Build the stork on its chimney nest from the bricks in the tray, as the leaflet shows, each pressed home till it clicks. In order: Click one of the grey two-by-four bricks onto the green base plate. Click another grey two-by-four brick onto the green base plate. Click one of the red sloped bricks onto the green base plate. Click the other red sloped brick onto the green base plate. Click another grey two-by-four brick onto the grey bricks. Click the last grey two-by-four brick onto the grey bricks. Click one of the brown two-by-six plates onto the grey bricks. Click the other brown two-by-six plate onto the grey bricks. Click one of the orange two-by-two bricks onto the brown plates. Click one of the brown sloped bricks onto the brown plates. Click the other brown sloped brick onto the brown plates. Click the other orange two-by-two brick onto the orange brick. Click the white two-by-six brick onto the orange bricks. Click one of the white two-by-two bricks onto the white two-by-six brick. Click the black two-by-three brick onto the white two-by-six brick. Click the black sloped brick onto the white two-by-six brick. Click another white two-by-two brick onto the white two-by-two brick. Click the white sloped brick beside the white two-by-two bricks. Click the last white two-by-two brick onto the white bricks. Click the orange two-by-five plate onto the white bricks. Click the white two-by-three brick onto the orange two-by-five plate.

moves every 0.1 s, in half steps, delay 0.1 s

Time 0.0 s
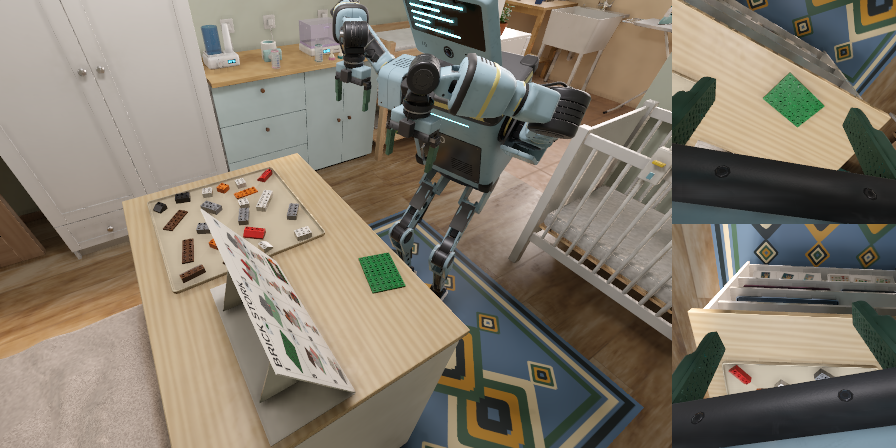C542 R515621534500600500572500431110e512565610 L548618439500600500572500430110e623578426

hold
R500494500e505490502 L500492500e495510493
R501478502e514470503 L501476502e488520485
R503460501498500501500e520450503 L503460501498500501500e484516487
R502450499e520440503 L503450501e485502493
R500448500e517440500 L500448500e485492501
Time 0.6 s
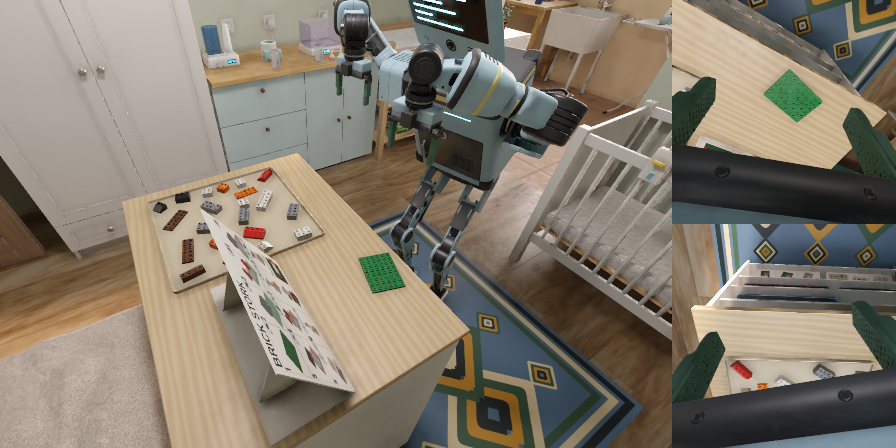C542 R516614534500600499572500431110e514559611 L548611439500600499571500430110e621580424

R498456501e515444499 L499456498e486490503
R497470499e509448496 L497474499e491492504
R499490496502500499500e502468493 L497494499502500499500e492506501
R499502498 L497506499e495514498
L499508498
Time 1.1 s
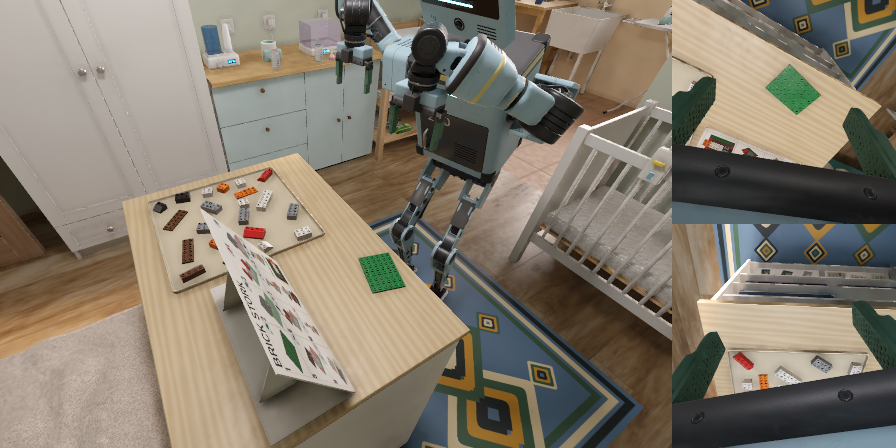C542 R516606534500600500572500431110e518545610 L548603439500600500572500430110e617579425

hold
hold
hold
B505499503
B515496510
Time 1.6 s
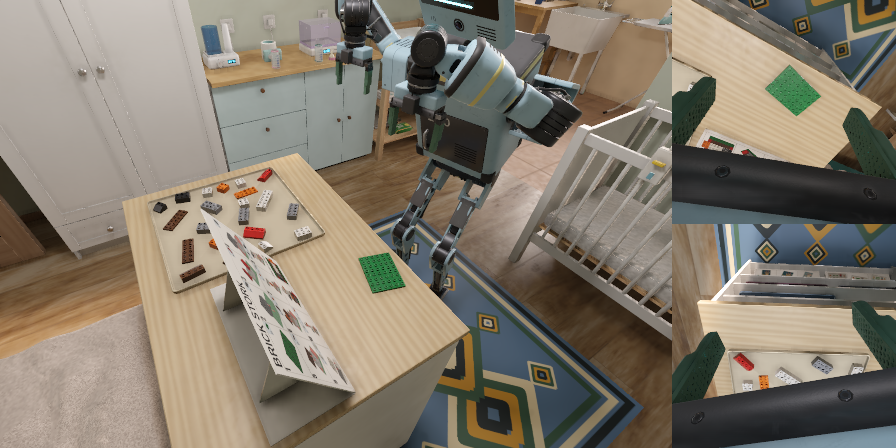C542 R516606534500600500572500431110e517545610 L548603439500600500572500430110e617580424

B527493519
B539490526
B549488532
B555487537
B560486541
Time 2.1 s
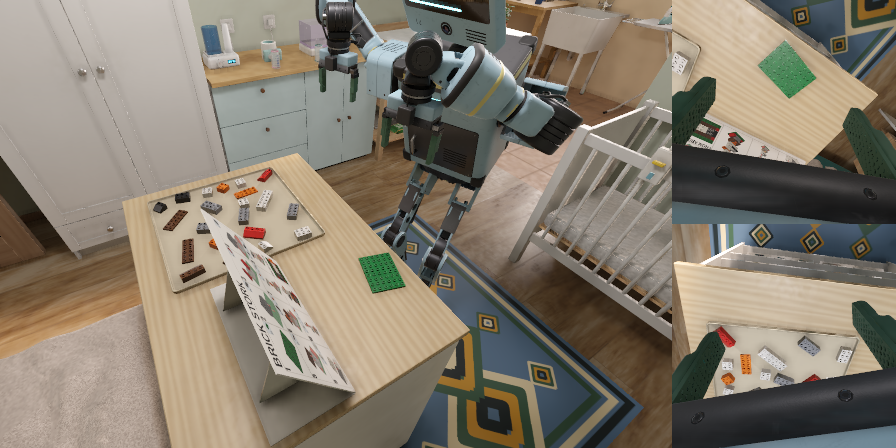C542 R500606513500600500578500438110e499545593 L541603422500600500578500437110e612580415

B562485542
B561485541
B557487538
B550488534
B542490529
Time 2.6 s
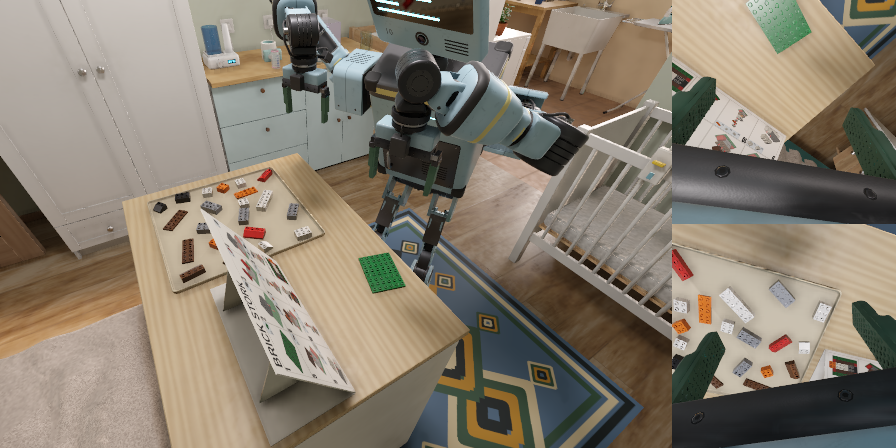C542 R479607476500600500587500450110e466545554 L533604391500600500586500449110e605580396

B531492522
B520495514
hold
hold
hold
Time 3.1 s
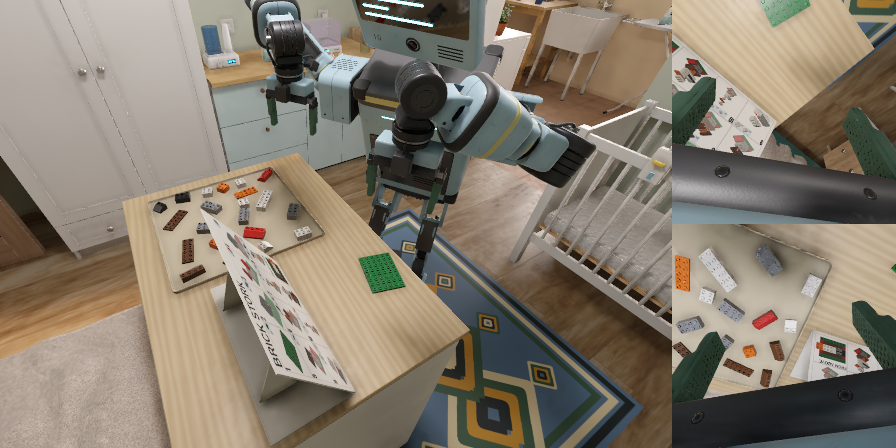C542 R473607460500600500589500455110e452545535 L532604379500600500589500454110e603580387

hold
hold
hold
hold
hold
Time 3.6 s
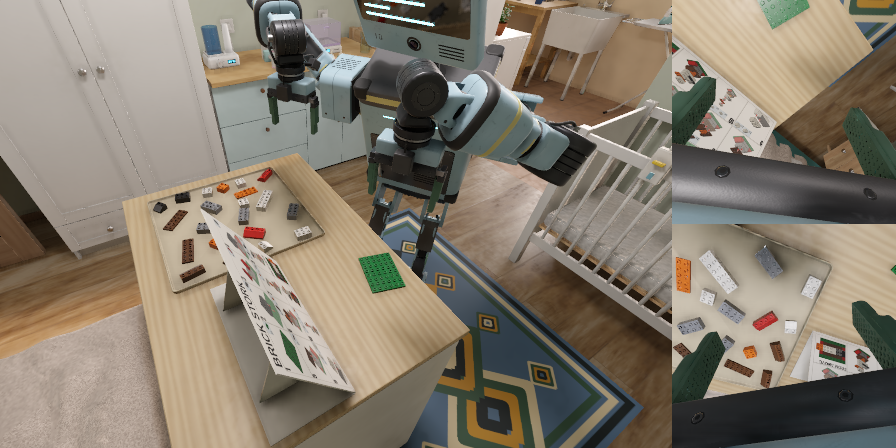C542 R473606461500600500589500455110e453545535 L533604380500600500589500454110e603580387

hold
hold
hold
R498500501
R496500501
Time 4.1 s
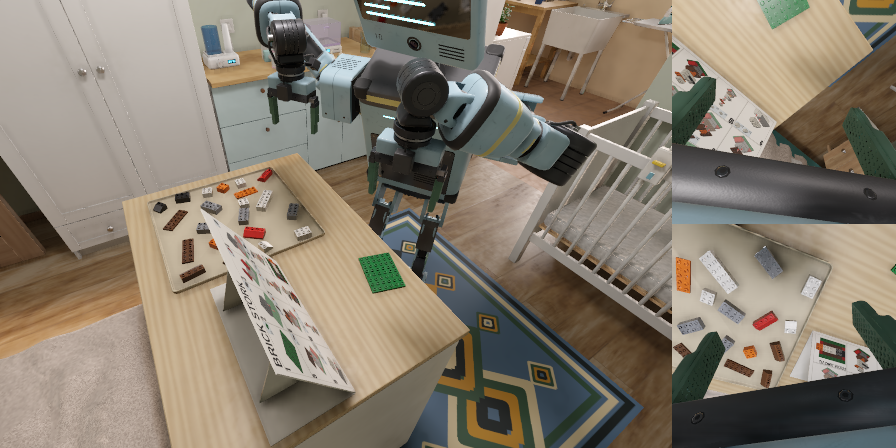C542 R473606461500600500589500455110e453545535 L533603380500600500589500454110e603580387

R493500503498502501500
R487502505498506501500
R482502509498506501500e500504517
R478502510497506499500e502504523
R474504512496508500500e501508525
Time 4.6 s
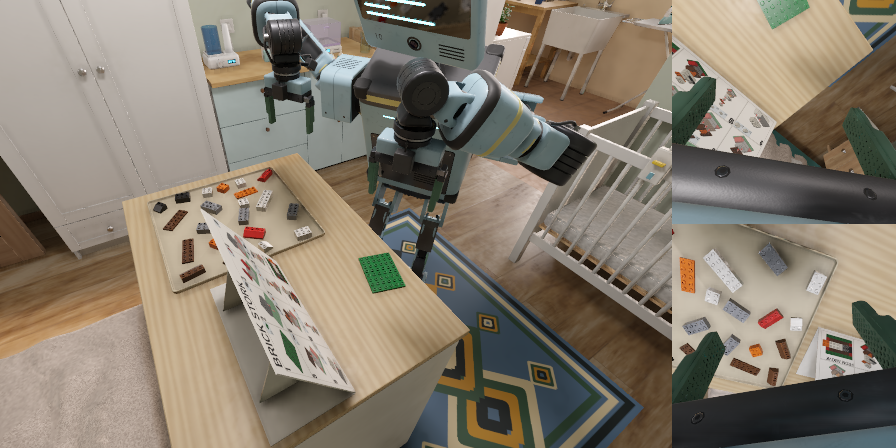C542 R470607463500600499588500452110e452546538 L533603380500600500589500454110e603580387

R471504515496510501500e497512527
R468506518496510500500e496516529
R467508519496510500500e497516531
R465512520496510500500e497520533
R463514522495512498500e496522536
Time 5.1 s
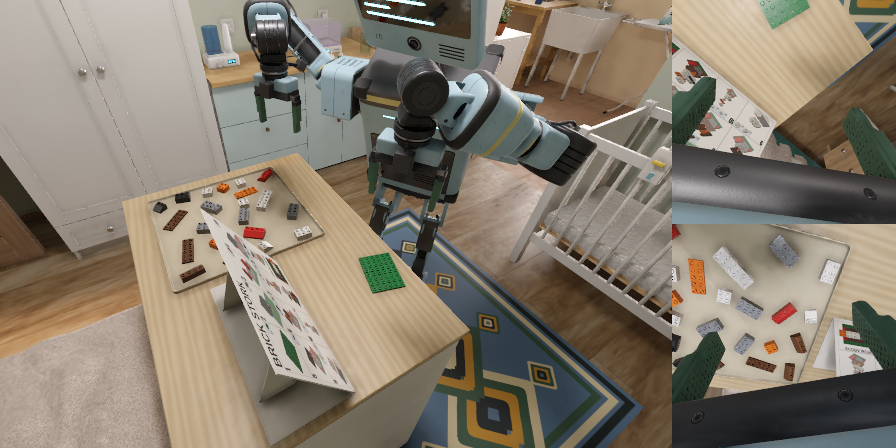C542 R462608467500600494583497445110e451550545 L533603380500600500589500454110e603580387

R464516524495512498500e495526538
R464518524495512498500e495528538
R465524526494512496500e492534537
R465528526494510496500e492536537
R469532525494508496500
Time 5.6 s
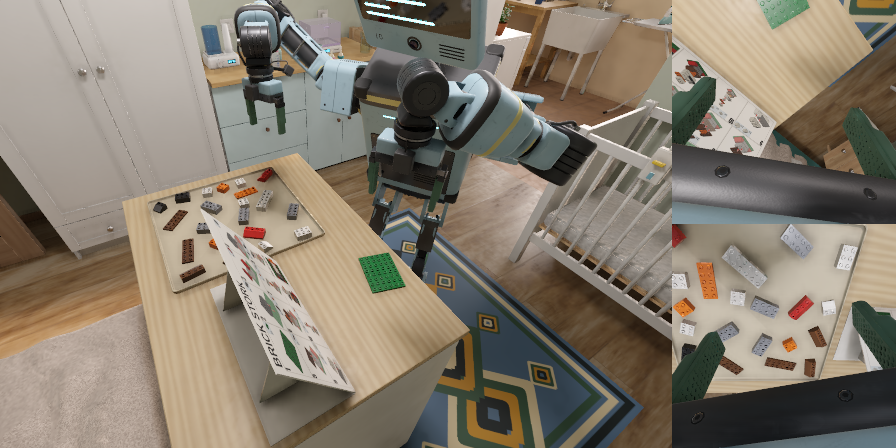C542 R452614473503599489576490436110e450558556 L533603380500600500589500454110e603580387

R474536522495508493500
R477540519495508493500
R480542516495506493500e490546525
R486546514495504493500e489552521
R491550510497502493500e485554516
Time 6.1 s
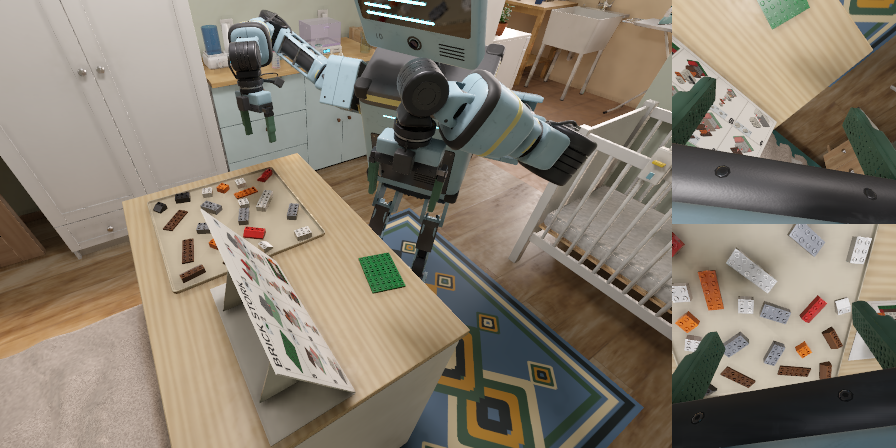C542 R446625478509598483571482432110e447570564 L533603380500600500589500454110e603580387

R497552503496500491500e483556511
R502552499496498491500e483554506
R507554495497496493500e482558503
R512552491497494493500e482554496
R516552485497492493500e481550490
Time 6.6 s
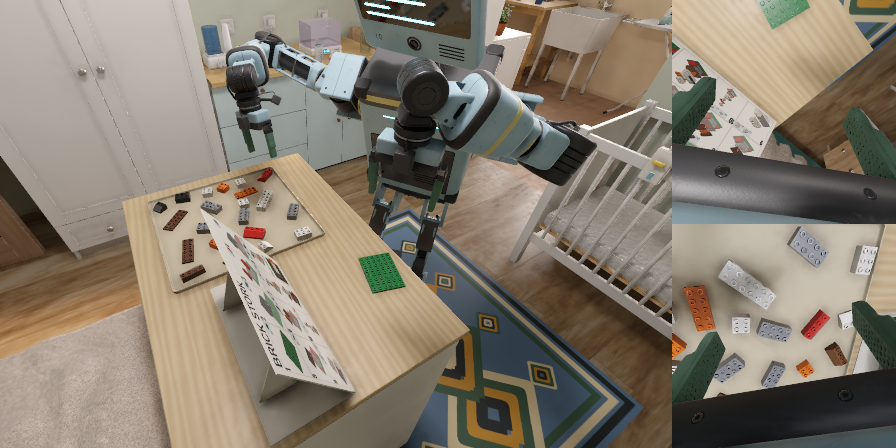C542 R447639478517597480571474434110e442586567 L533603380500600500589500454110e603580387

R521552482498490494500e480546482
R526550479499488496500e480548480
R528546479499486496500e480544475
R530544476499484498500e478538470
R531542475500484500500e479530467
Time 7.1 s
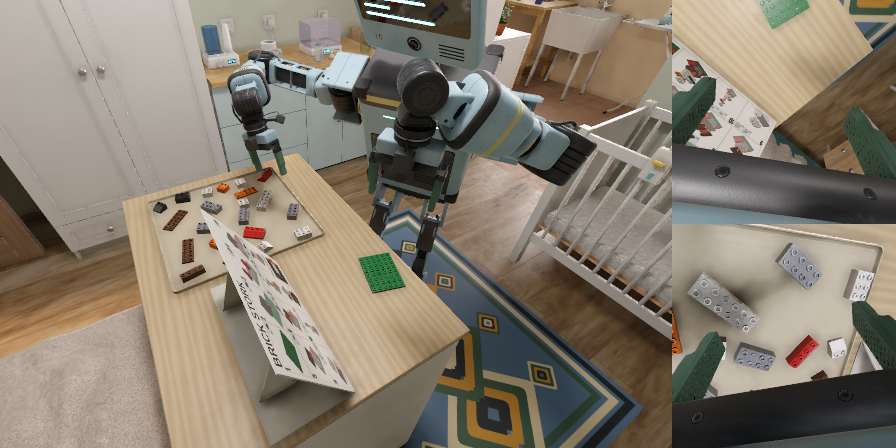C542 R453652473524595481577469443110e437598562 L533603380500600500589500454110e603580387

R532536477500482500500e481524467
R533536479501482502500
R530532478501482504500
R527530481501482504500e483516459
R526528484502480506500
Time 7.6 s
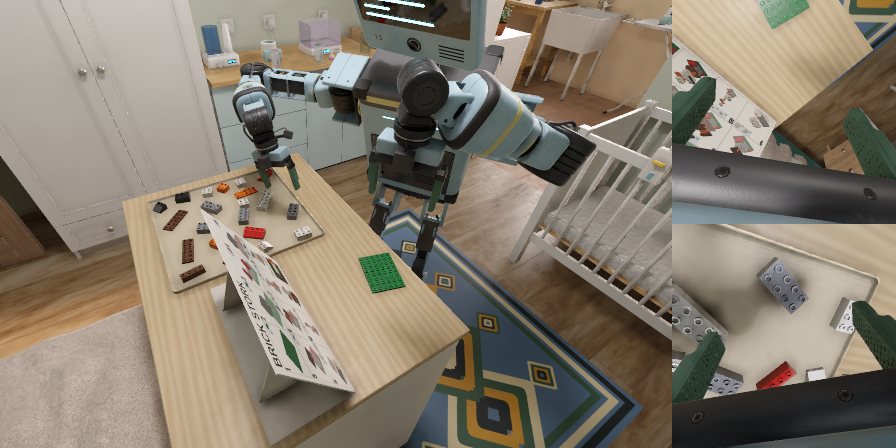C542 R462662467525596486586471457110e432606552 L533603380500600500589500454110e603580387

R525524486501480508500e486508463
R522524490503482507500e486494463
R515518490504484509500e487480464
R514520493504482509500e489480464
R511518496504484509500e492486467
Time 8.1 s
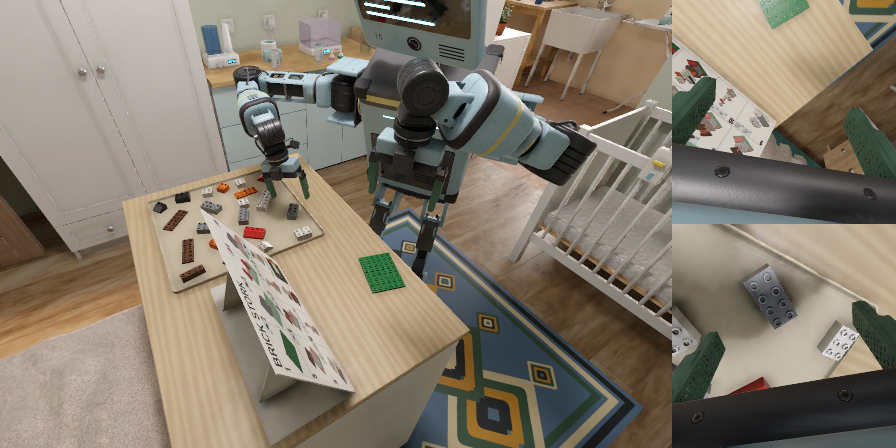C542 R468668464519598492594479472110e429606541 L533603380500600500589500454110e603580387

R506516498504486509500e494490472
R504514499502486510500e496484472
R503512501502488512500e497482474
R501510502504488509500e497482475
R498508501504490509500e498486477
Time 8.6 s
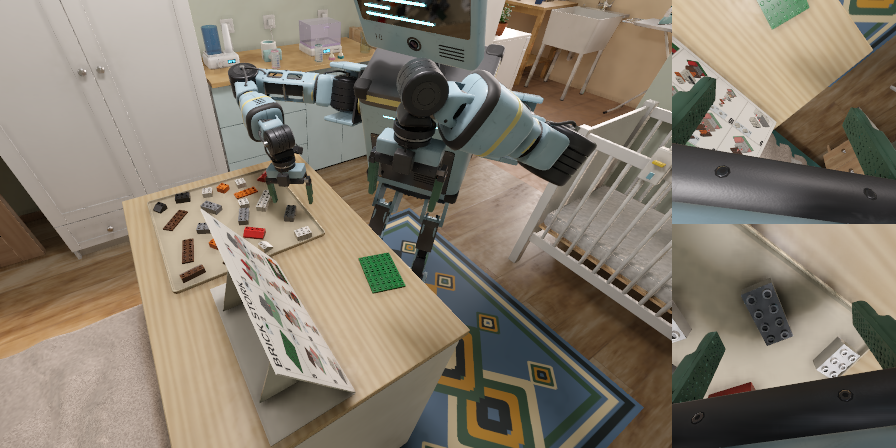C542 R469672464510599497598489484110e427602533 L533603380500600500589500454110e603580387

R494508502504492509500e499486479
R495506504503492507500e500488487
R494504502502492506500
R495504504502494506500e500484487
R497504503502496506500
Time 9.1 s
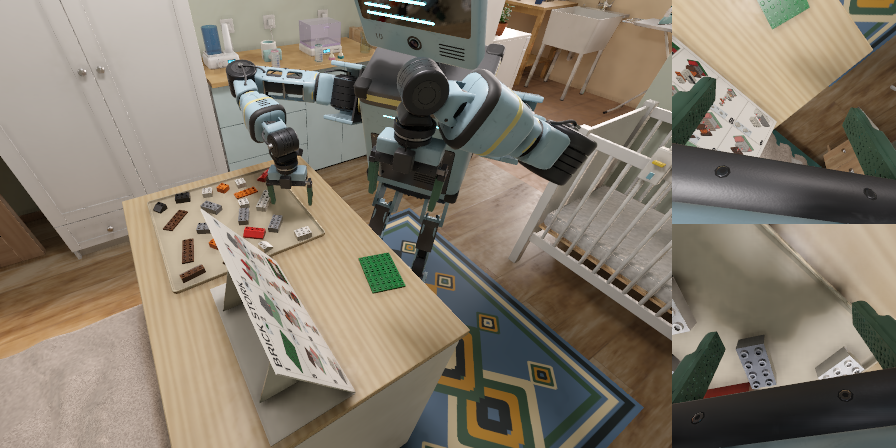C542 R468674465504600500600496492110e427598529 L533603380500600500589500454110e603580387

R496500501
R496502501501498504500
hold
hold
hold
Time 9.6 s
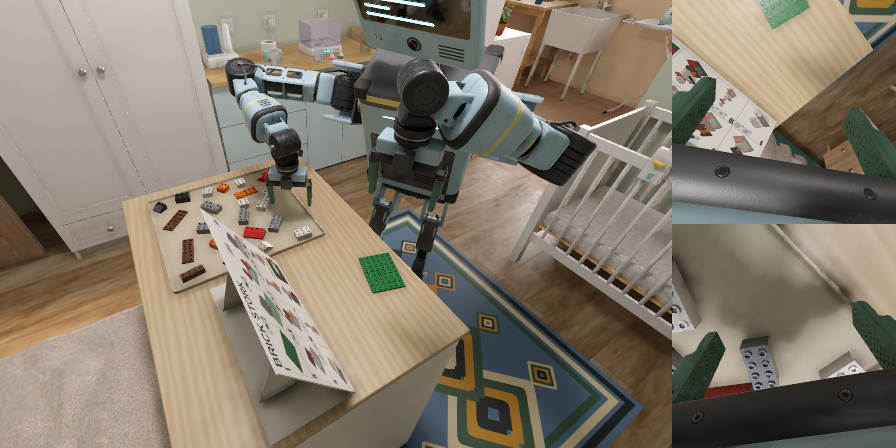C542 R467674465500600501600500494110e427596527 L533603380500600500589500454110e603580387

R489494487500500500460 L527500503e533488496
R476492470500502500460e500502487 L556500507e566474494
R465494453498506501460 L583498510e596462498
R457502443498506501460 L597500513e609460506
R459502447500504500467 L601498513e617460516
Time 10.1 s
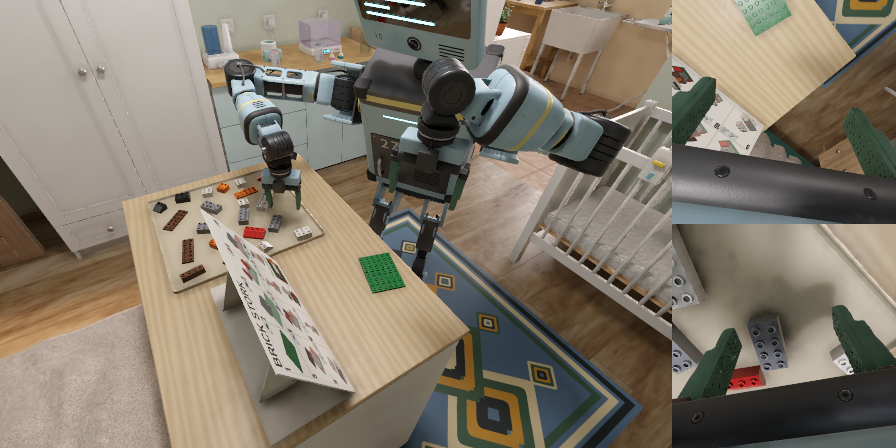C542 R461673458500600500600500492072e427596524 L546604382500600500589500454110e615575386

R466502461500504500500 L601500513e610474519
R482500479 L602498515e603496517
L602500515e595514516
L601500513e594522518
L603498513e592524523
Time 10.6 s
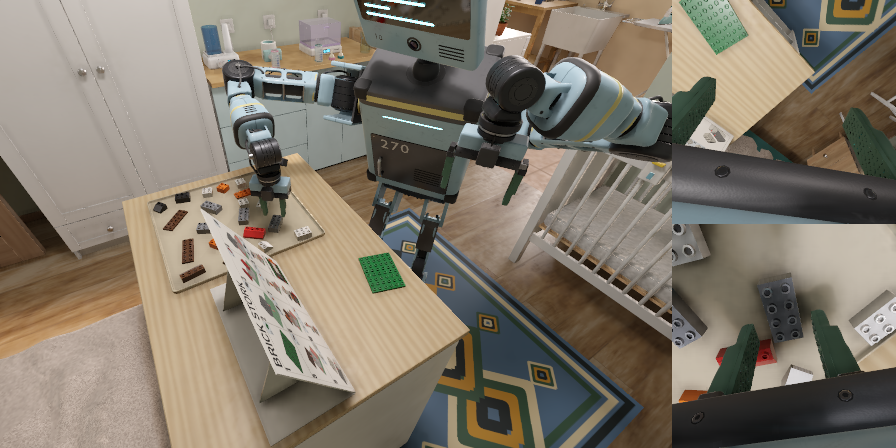C542 R455674450500600500599500489046e427595518 L573604386500600500589500454110e645571391

L603498513e590528528
R500502500 L601500513e585532532
L597500513e577532535
L590498511e569530536
L570498510
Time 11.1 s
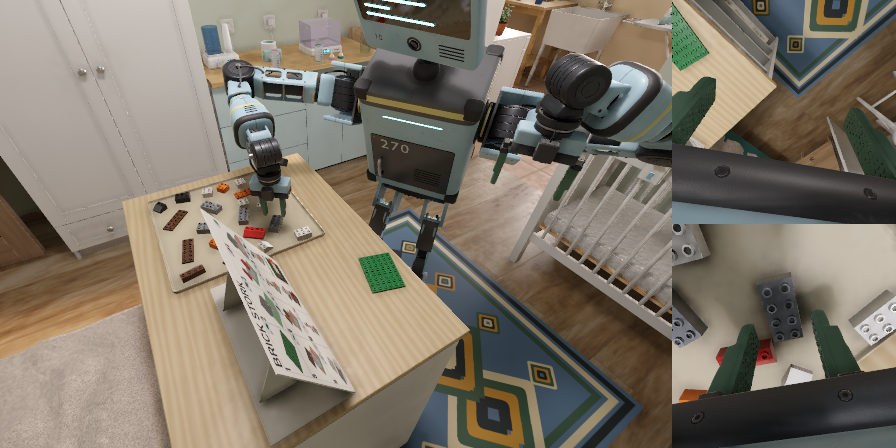C542 R455674450500600500599500489046e427595519 L601604390500600500589500455110e669579400

L550500507
L527500503
hold
hold
hold
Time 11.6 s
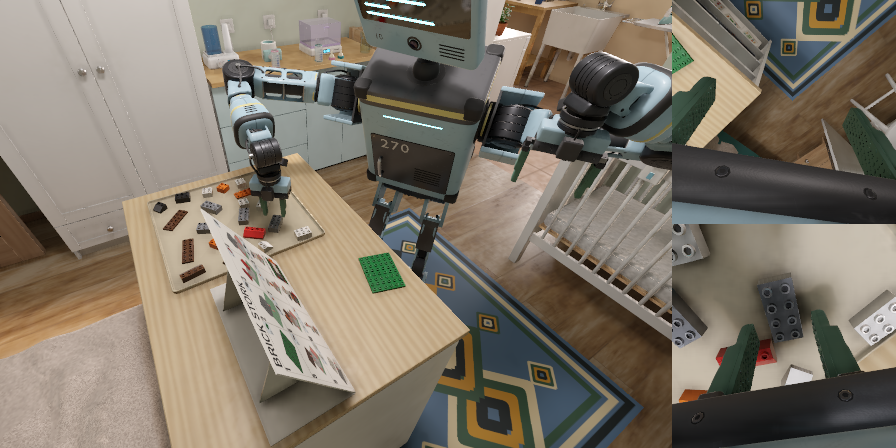C542 R455674450500600500599500489046e427595518 L610603392500600500589500454110e677584405

R497514499
R497528499
R497538499
R498540501500502500500
R500532500
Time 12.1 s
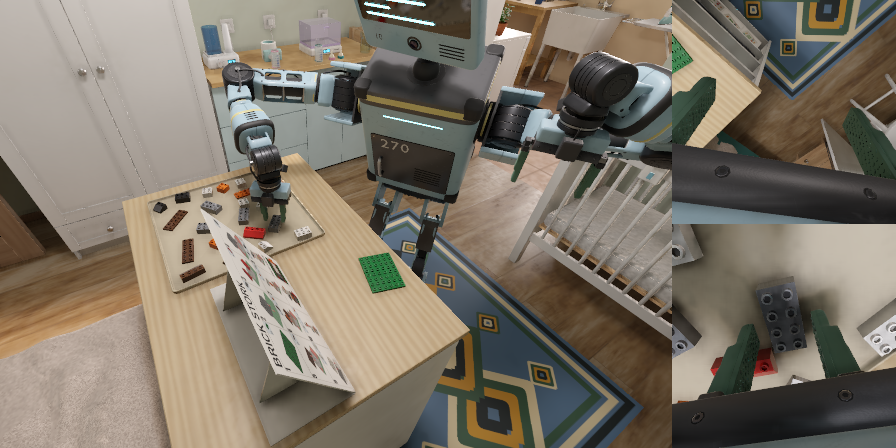C542 R455680450500600500599500489046e427597517 L610603392500600500589500454110e677584405

R500520500
R500510500
hold
hold
hold
R500498500500500500460
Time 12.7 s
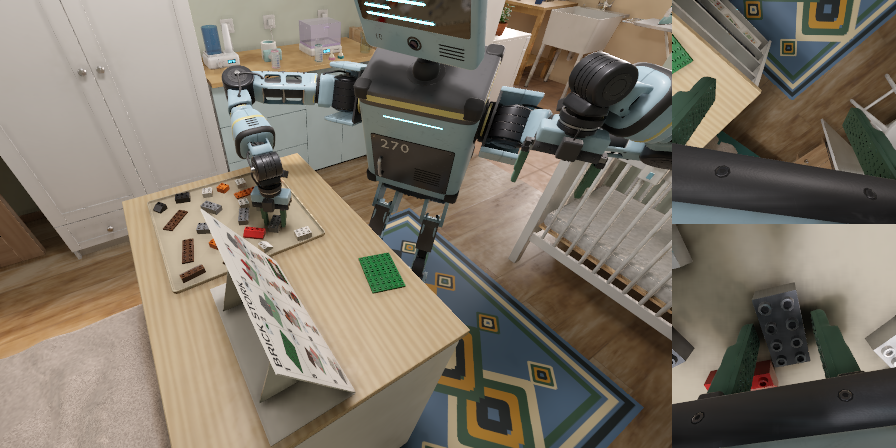C542 R455684450500600500599500488046e427599516 L610603392500600500589500454110e677584405

R500498500500500500460
R500500500500500500462
hold
R500486500
R500460500
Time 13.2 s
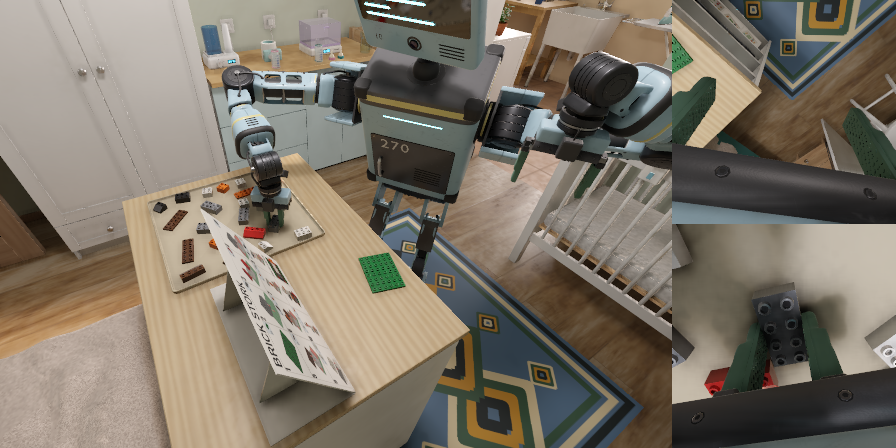C542 R455684450500600500599500488031e427599516 L610603392500600500589500454110e677584405

R514442491500496500500
R536440476500492500500e505470473
R560456460500490500500e508466441
R577480448500488500500
R586496444500488500500
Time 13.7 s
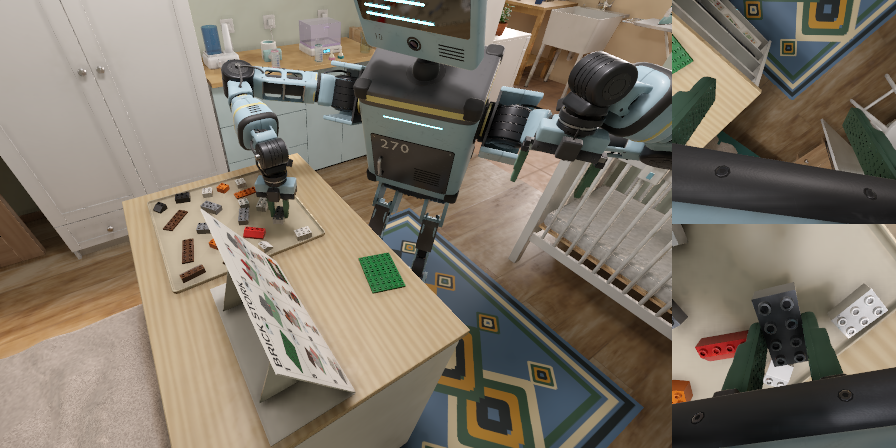C542 R462671446500600500600500493031e428593511 L610603392500600500589500454110e677584405

R587500442500488500500
R585502442499490498500
R586500444499490498500e541490405
R588500444500488500500
R587500442500488500500
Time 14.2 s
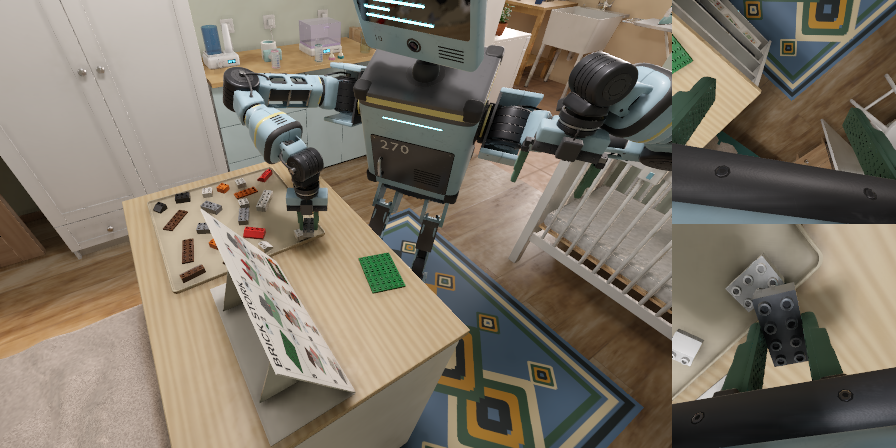C542 R485671431500600501600500504031e436590485 L610603392500600500589500454110e677584405

R586504444499488498500
R587500442497488499500e560502422
R586500444497488499500e566500426
R586500444500488500500
R585500442500488500500
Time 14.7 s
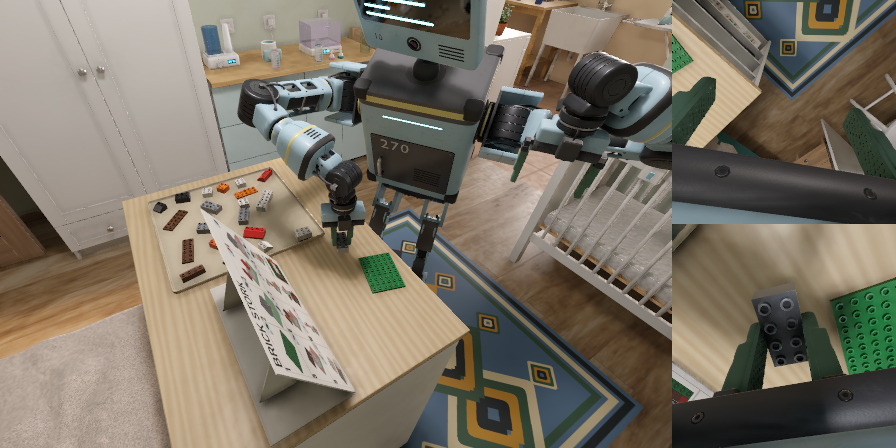C542 R509671416500600500599500515031e453591462 L610603392500600500589500454110e677584405

R584502445497490499500
R570506454497492499500e564510455
R551516466500494500500
R529522481500496500500
R512516491
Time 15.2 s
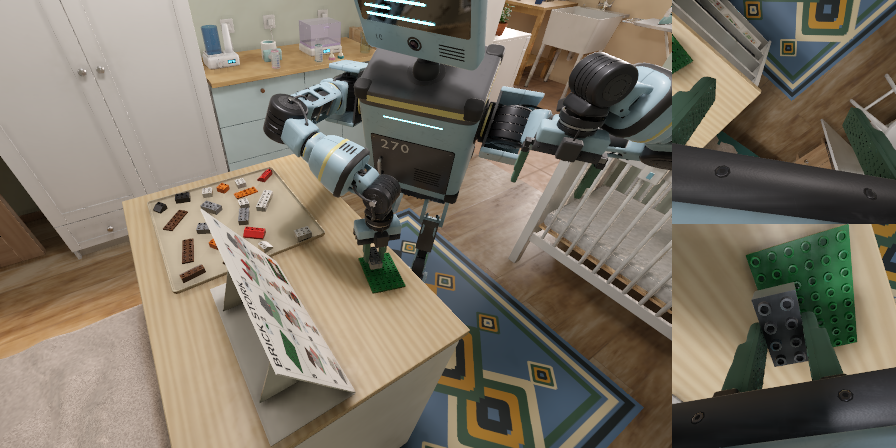C542 R529673403500600500597500524031e471594448 L610603392500600500589500454110e677584405

R501510497
hold
hold
R500500500
hold
hold
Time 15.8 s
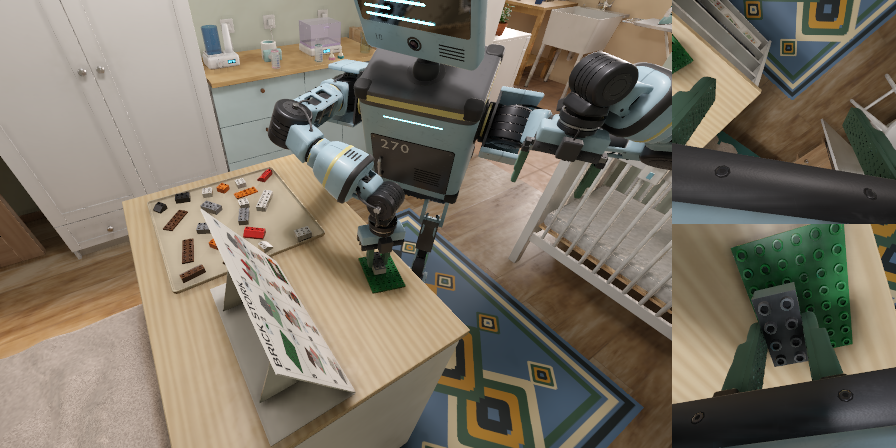C542 R531676402500600500597500524031e472596447 L610603392500600500589500454110e677584405

R501512502500498500500
R503524501500494500500
R503526501
R500522500
R500516500
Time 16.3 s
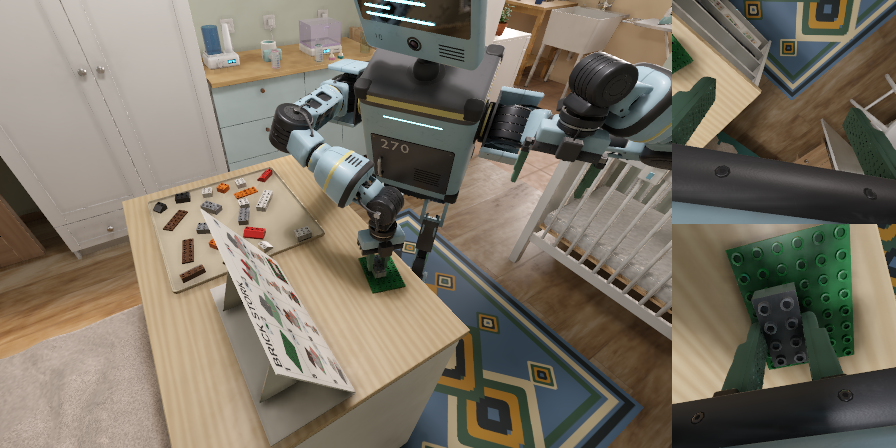C542 R532680402500600500596500527031e473599447 L610603392500600500589500454110e677584405

R500512500
R500510500
R500510500
R500514500
R500522500
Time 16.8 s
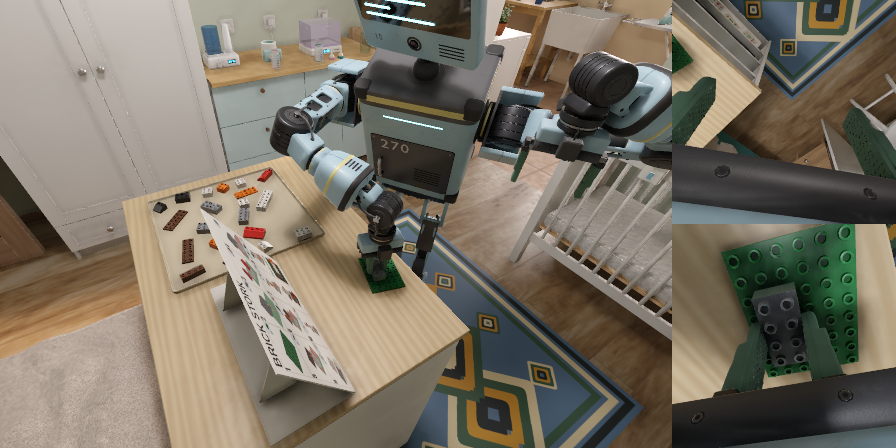C542 R531683402500600500596500527031e473601446 L610603392500600500589500454110e677584405

R500530500
R500534500
hold
hold
R500518500e502502499
